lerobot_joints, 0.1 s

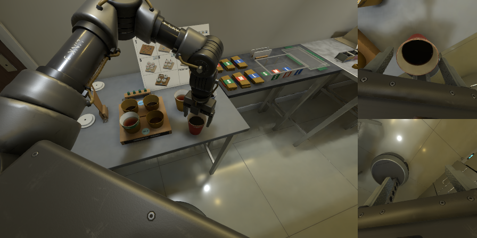R joints -1 131 -4 125 -60 30 132, 339 -506 1060, 0 0 -100, 0 -100 0, 110. L joints 107 12 -117 104 -64 10 -7, 494 104 890, 0 0 -100, -13 -99 0, 96. Torso joints 691. Base. Head 23 53. Camera 119 29 1379, 56 24 -80, 39 -92 0
{"right_j1.pos": -1.4, "right_j2.pos": 131.1, "right_j3.pos": -4.3, "right_j4.pos": 124.6, "right_j5.pos": -59.6, "right_j6.pos": 29.7, "right_j7.pos": 131.8, "right_grip.pos": 100, "left_j1.pos": 106.6, "left_j2.pos": 12.1, "left_j3.pos": -116.9, "left_j4.pos": 104.2, "left_j5.pos": -63.7, "left_j6.pos": 10.4, "left_j7.pos": -7.1, "left_grip.pos": 87, "t1.pos": 690.9, "forward.pos": 0.0, "left.pos": 0.0, "turn_left.pos": 0.0, "pan.pos": 22.9, "tilt.pos": 52.7}

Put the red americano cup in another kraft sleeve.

{"right_j1.pos": -1.4, "right_j2.pos": 131.1, "right_j3.pos": -4.3, "right_j4.pos": 124.6, "right_j5.pos": -59.6, "right_j6.pos": 29.7, "right_j7.pos": 131.8, "right_grip.pos": 100, "left_j1.pos": 106.6, "left_j2.pos": 12.2, "left_j3.pos": -116.9, "left_j4.pos": 104.3, "left_j5.pos": -63.7, "left_j6.pos": 10.4, "left_j7.pos": -7.1, "left_grip.pos": 84, "t1.pos": 690.9, "forward.pos": 0.0, "left.pos": 0.0, "turn_left.pos": 0.0, "pan.pos": 22.8, "tilt.pos": 52.7}
